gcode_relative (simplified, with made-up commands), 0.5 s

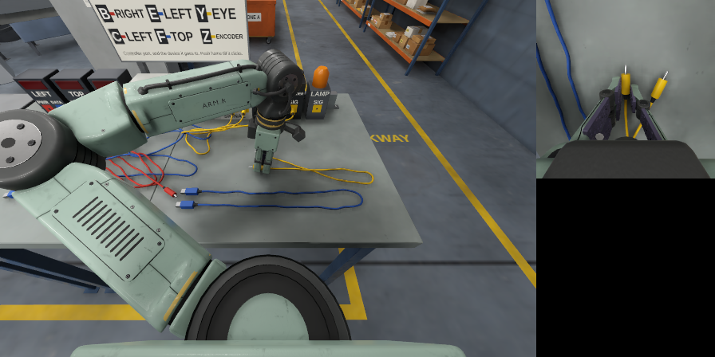R 603 15 22, 2 14 -99, 99 -11 0, 13. Base. Head 0 52. Camera 231 0 428, 62 0 -78, 0 -100 0

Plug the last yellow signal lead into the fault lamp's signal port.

G91 G1 X0.1 Y-1.1 Z51.1 A0.0 B0.0 C-3.0 S0.0
